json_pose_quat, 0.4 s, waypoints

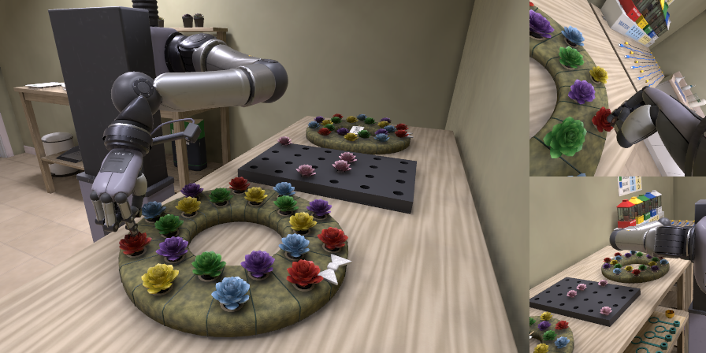R -424 -363 927, -2 -1 -100, -95 -33 2, 0, tips 18 37 68, 15 36 103, 5 36 63, -8 33 55. Base. Camera -698 -695 1177, 84 38 -39, 41 -91 1
{"arm": {"position": [-0.424, -0.363, 0.927], "rotation": [0.008, 0.814, -0.581, -0.006], "gripper": 0.000, "thumb": [0.018, 0.037, 0.068], "index": [0.015, 0.036, 0.103], "middle": [0.005, 0.036, 0.063], "ring": [-0.008, 0.033, 0.055]}, "base": [0.000, 0.000, 0.000]}

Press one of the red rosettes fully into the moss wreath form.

{"arm": {"position": [-0.420, -0.361, 0.921], "rotation": [-0.001, 0.812, -0.584, 0.000], "index": [0.015, 0.041, 0.104], "ring": [-0.009, 0.034, 0.056]}}
